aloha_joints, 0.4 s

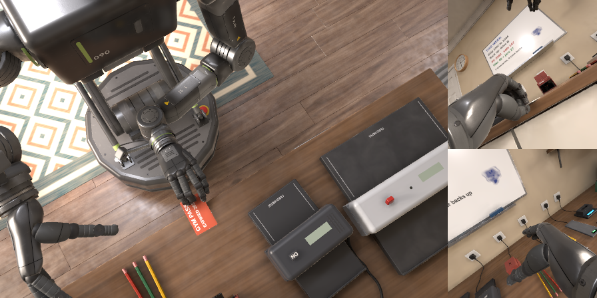R joints 82 60 -39 139 -136 90 -51, 511 -204 336, 68 59 -43, 68 -73 6, 96, tips 15 -12 123, 21 106 124, 4 106 125, -13 107 122, -28 104 102. L joints 21 12 -72 107 -87 -72 84, 448 -36 12, 92 0 -40, -40 0 -92, 0, tips 15 -33 125, 22 -43 118, 6 -44 116, -13 -68 122, -28 -70 109. Torso joints 190. Camera 588 -43 933, -22 14 -96, 52 85 1
[0.359, 0.201, -1.255, 1.872, -1.520, -1.261, 1.469, 0.00, 0.015, -0.033, 0.125, 0.022, -0.043, 0.118, 0.006, -0.044, 0.116, -0.013, -0.068, 0.122, -0.028, -0.070, 0.109, 1.435, 1.040, -0.675, 2.423, -2.376, 1.574, -0.882, 1.00, 0.015, -0.012, 0.123, 0.021, 0.106, 0.124, 0.004, 0.106, 0.125, -0.013, 0.107, 0.122, -0.028, 0.104, 0.102, 0.190]

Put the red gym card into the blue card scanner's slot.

[0.373, 0.260, -1.181, 2.028, -1.422, -1.229, 1.347, 0.00, 0.015, -0.039, 0.122, 0.021, -0.043, 0.117, 0.006, -0.045, 0.117, -0.013, -0.068, 0.121, -0.027, -0.071, 0.109, 1.436, 1.039, -0.676, 2.424, -2.377, 1.575, -0.882, 1.00, 0.015, -0.012, 0.123, 0.021, 0.106, 0.124, 0.004, 0.106, 0.125, -0.013, 0.107, 0.122, -0.028, 0.104, 0.102, 0.190]
